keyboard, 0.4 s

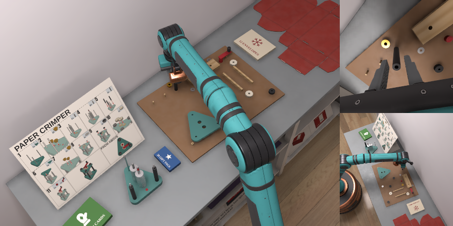R -69 1305 1091, 0 100 1, 98 0 21, 32. Camera 1403, -6 82 57, 100 7 0

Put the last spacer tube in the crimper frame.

> d1 f1
